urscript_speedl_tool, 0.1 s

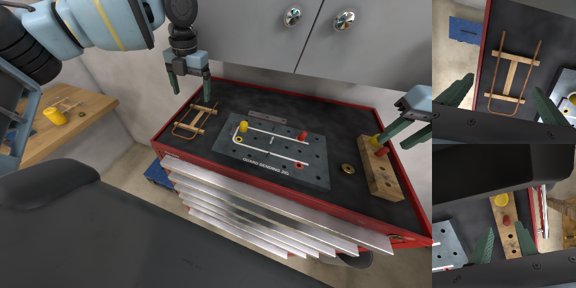R 432 263 227, 0 100 1, 92 0 -38, 37. L -80 255 419, 0 100 0, 92 0 -38, 100. Base. Camera 342, 0 77 63, 100 0 0

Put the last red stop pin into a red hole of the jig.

speedl(in_tool([-0.003, 0.007, 0.002, 0.00, 0.00, 0.00]), a=5) # right
rq_move(168) # right
speedl(in_tool([0.000, 0.000, 0.000, 0.00, 0.00, 0.00]), a=5) # left
rq_move(23) # left
set_base([0.000, 0.000, 0.00])
